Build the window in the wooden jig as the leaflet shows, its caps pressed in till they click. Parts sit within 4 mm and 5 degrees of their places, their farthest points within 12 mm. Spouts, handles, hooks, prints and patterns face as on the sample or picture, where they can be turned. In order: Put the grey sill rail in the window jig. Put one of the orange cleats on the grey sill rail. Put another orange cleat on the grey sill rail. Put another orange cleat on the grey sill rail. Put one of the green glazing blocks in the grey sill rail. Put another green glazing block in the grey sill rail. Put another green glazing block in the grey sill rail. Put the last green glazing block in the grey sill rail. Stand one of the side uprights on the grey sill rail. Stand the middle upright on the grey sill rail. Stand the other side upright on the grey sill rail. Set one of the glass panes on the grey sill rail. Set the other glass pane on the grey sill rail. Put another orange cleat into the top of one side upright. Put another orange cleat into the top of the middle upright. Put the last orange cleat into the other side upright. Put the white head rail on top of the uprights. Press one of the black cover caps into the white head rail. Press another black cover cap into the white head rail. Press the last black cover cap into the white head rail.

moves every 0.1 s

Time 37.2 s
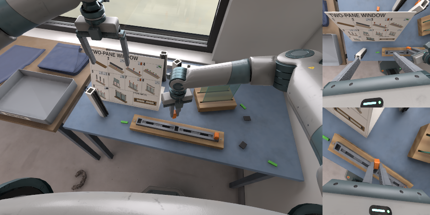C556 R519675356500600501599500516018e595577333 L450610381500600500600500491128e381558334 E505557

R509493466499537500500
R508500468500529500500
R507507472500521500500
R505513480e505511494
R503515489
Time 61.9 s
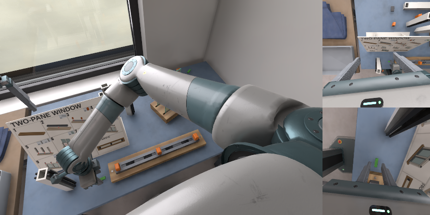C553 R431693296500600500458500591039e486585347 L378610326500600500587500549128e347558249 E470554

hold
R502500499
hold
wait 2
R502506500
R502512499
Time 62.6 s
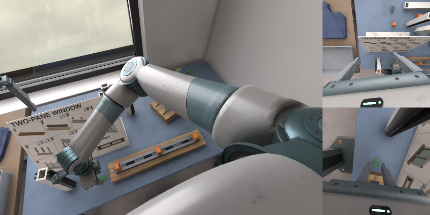C553 R431694296500600500458500591039e486585346 L378610326500600500587500549128e347558249 E470554

R502517499
R501517499
R501512499
R501507499
hold
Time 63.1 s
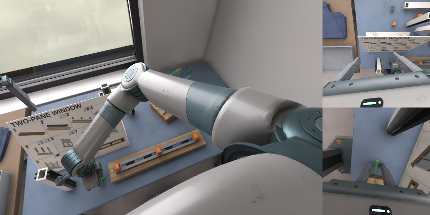C553 R431699296501600500458500591039e486590345 L378610326500600500587500549128e347558249 E470554

R501500500500500501461
hold
hold
hold
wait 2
R501492500
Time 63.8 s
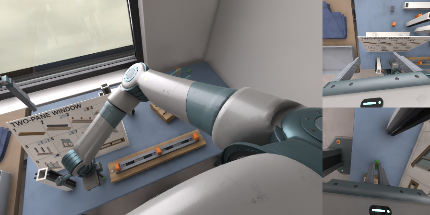C553 R431699296500600500458500591011e487590345 L378610326500600500587500549128e347558249 E470554

R502482500
R505466501500501500500e500476512
R510454503
R518450507500502500500
R527453512
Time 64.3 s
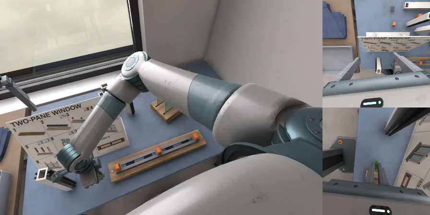C553 R433687297499600500459500591011e488581350 L378610326500600500587500549128e347558249 E470554

R538463517500502499500
R549472523500502499500
R560484528500503499500e548483534
R566494530500503500500e556488534
R561505528500503500500e553497527
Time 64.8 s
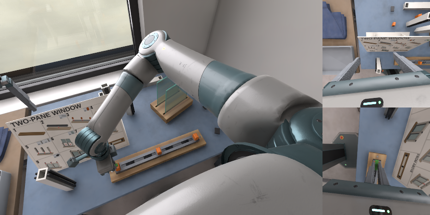C553 R452677306500600500462500592011e503572362 L378610326500600500587500549128e347558248 E470554

R550514521e544504519
R533519513
R518520507
R508517502
R502511501
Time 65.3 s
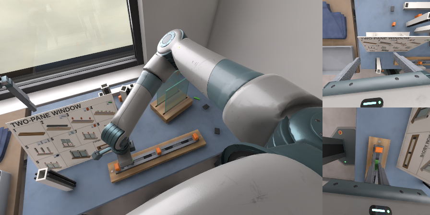C553 R465683312500600500464500593011e515576367 L377610326500600500587500549128e347558248 E470554

R501507500500500500500
hold
hold
hold
hold
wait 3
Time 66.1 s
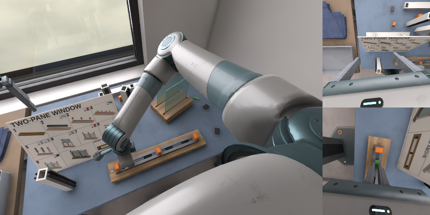C553 R465685312500600500464500593011e515577366 L377610326500600500587500549128e347558248 E470554

R501500499
R501501500
R501503500
R501504500
R501505500
R501506499
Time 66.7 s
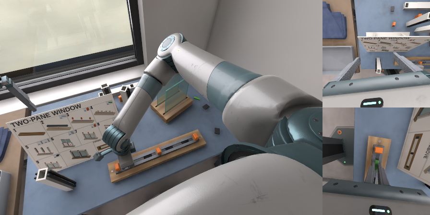C553 R464687312500600500464500593011e515578366 L377610326500600500587500549128e347558248 E470554

R501507499
R501507499
R501506500
hold
hold
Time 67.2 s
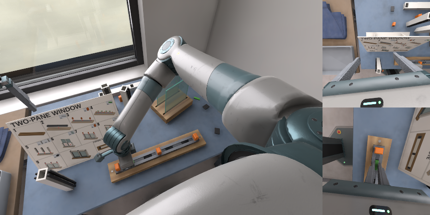C553 R464689312500600500464500593011e515580365 L377610326500600500587500549128e347558248 E470554

hold
hold
R501499499500500500510
hold
hold
hold
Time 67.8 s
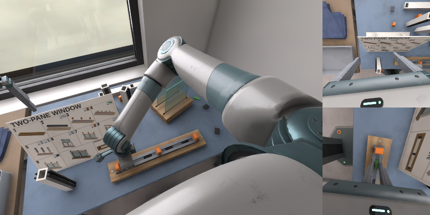C553 R464689312500600500464500593021e515580365 L377610326500600500587500549128e347558248 E470554

hold
hold
R502491500
R504482500
R509471501500501500500
R517465502e513474512
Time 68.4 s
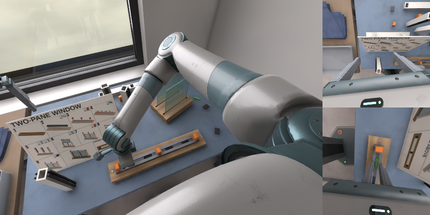C553 R466684312500600500464500593021e516577366 L377610326500600500587500549128e347558248 E470554

R529463505500502500500e523472515
R541466507500504500500e535474517
R556474512500506500500e552480518
R568481516500509500518e567483518
R577489521500511500500e581488515
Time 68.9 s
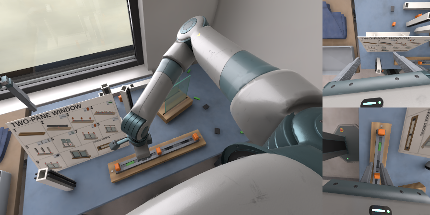C553 R484673316500600500471500596039e531568373 L377610326500600500587500549128e347558248 E470554

R582495525500513499500
R582501531500514499500
R581504535500514499500
R579506541500515500500e605482488
R576507545500515500500e604480480
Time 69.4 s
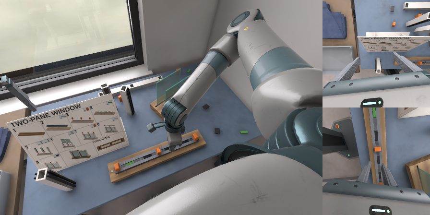C553 R515673329500600500489500599039e570564373 L377610326500600500587500549128e346558248 E470554

R571508551500515500500e605488469
R566508556500515500500e604502457
R562508562500515499500e595509452
R558507567501515499500e575504457
R553507572501515499500e550495469
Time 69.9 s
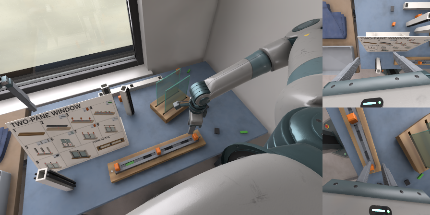C553 R540677352500600499510501600039e608563358 L377610326500600500587500549128e346558248 E470554

R547507575501515500500
R539506579501515500500
R533507581501515500500
R528508582501514500500
R524509583501514500500
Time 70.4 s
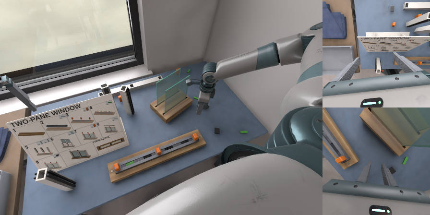C553 R555680384500600499530501596039e616560353 L377610326500600500587500549128e346558248 E470554

R518510584501512500500
R513513583501510499500e462512523
R508516574e457516524
R505519561501504499500e457518521
R502521540
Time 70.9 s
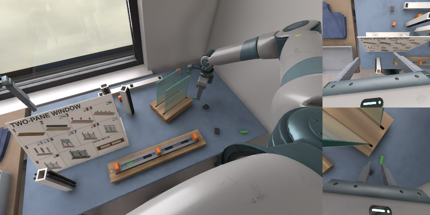C553 R560687413500600499540501592039e603565360 L377610326500600500587500549128e346558248 E470554

R500520522
R500517508
R500512502
R500507500501500500500
R499503499
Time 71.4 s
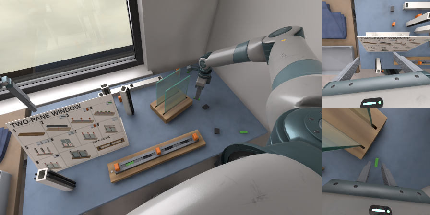C553 R560693417500600499540500591039e597571363 L377610326500600500587500549128e346558248 E470554

hold
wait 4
R500498498
R499498497
hold
hold
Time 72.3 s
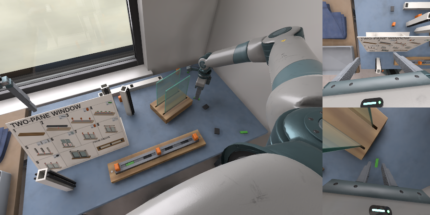C553 R560693417500600500540500591039e597571363 L377610326500600500587500549128e346558248 E470554

hold
hold
R500505499500499500500
R500511499500498500500
R500517499
R500517499
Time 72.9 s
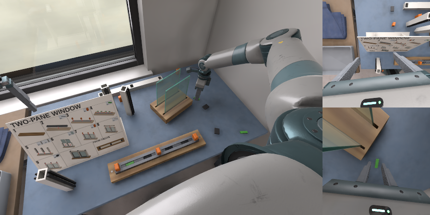C553 R560696417500600499539500592039e596573363 L377610326500600500587500549128e346558248 E470554

R499512499
R500506499
R500501499501500500500
R500499499501500500461
hold
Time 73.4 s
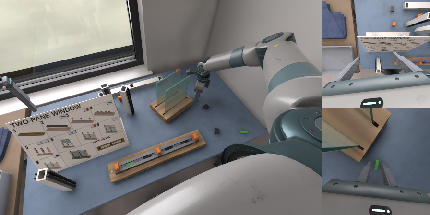C553 R560700417500600500539500592039e594575363 L377610326500600500587500549128e346558248 E470554

hold
hold
hold
hold
R500491498
R500483496
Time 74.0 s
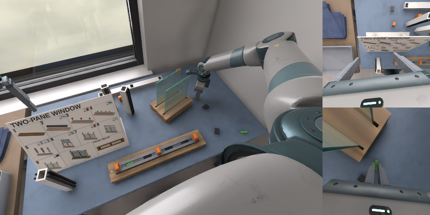C553 R560699417500600500539500592011e595575363 L377610326500600500587500549128e346558248 E470554

R500472489500499500500
R500466478500498500500
R499465460500494500500e531471490
R498467444500490500500
R494472429499486500500
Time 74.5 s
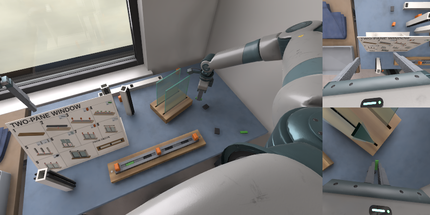C553 R560687405500600501532499595011e605565359 L377610326500600500587500549128e346558248 E470554

R490477420499483500500
R483483416499480500500
R478487416499479500500
R471489417499478500500e504499497
R465491419499478500500e492503505
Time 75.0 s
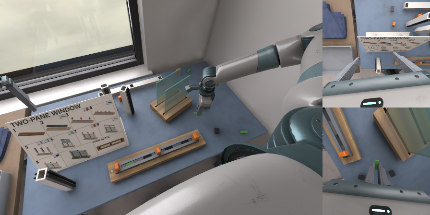C553 R552681373501600501506499600011e616561353 L377610326500600500587500549128e346558248 E470554

R458491422499478500500
R452492425499479500500
R447493429499479500500
R442494433499479500500e445522529
R438497438499481501500e432524531
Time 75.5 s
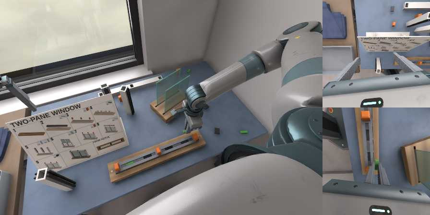C553 R532678346501600500477500597011e605566360 L377610326500600500587500549128e346558248 E470554

R437499445500483501500
R443505454500488501500
R452509464500492500500
R468514476
R483517487
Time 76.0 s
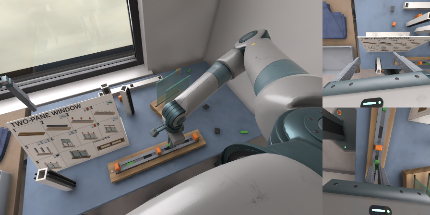C553 R513681331501600500464500593011e579576369 L377610326500600500587500549128e347558248 E470554

R493515494
R498511498
R500506499
hold
hold
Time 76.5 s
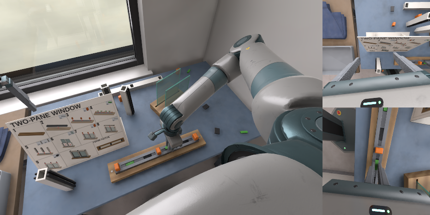C553 R511685330501600500463500593011e576580368 L377610326500600500587500549128e346558248 E470554

hold
R501500500
hold
hold
hold
hold
R501500500
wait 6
R500500499
R500501500
R500503500
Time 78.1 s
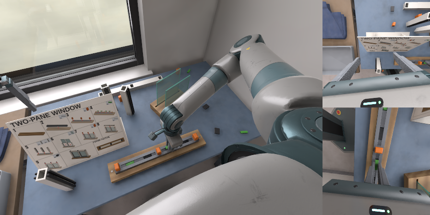C553 R512686330501600500464500593011e576580368 L377610326500600500587500549128e346558248 E470554

R501504500
R501506499
R501506499
R500507499
R500506499
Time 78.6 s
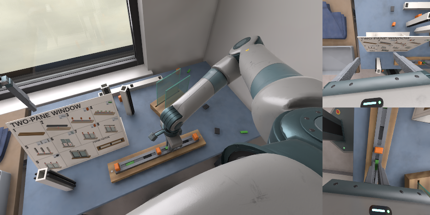C553 R512688330501600500463500593011e576582368 L377610326500600500587500549128e346558248 E470554

R500506499
hold
hold
hold
hold
R501499499500501501510
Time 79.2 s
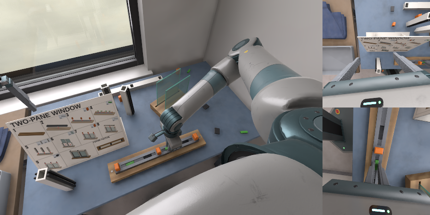C553 R511690330501600500463500593011e576583368 L377610326500600500587500549128e346558248 E470554

hold
hold
R500499499500500500500
hold
hold
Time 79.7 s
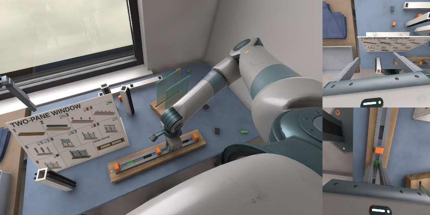C553 R511689330500600500464500593021e576583368 L377610326500600500587500549128e346558248 E470554

hold
R502492499e499492503
R504484500
R513476502
R524473505500501500500
